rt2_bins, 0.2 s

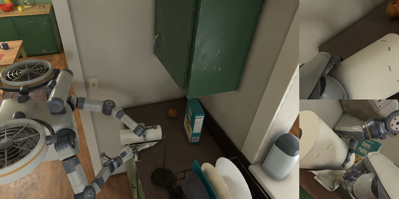R 432 -57 937, 64 40 -65, 60 26 75, 0, tips 15 45 124, 23 56 127, 7 55 129, -12 46 121, -27 49 109. L 536 50 965, 19 12 -97, -13 -98 -14, 91, tips 16 8 123, 21 -103 125, 4 -93 127, -12 -94 123, -27 -100 105. Camera 249 -1013 2107, 23 76 -60, 96 -29 1

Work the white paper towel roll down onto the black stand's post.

0 128 131 128 128 128 128 254 128 128 128 128 128 128 128 128 128 128 128 128 128 128 128 128 130 128 128 128 128 53 127 127 128 128 128 128 128 128 128 128 128 128 128 128 128
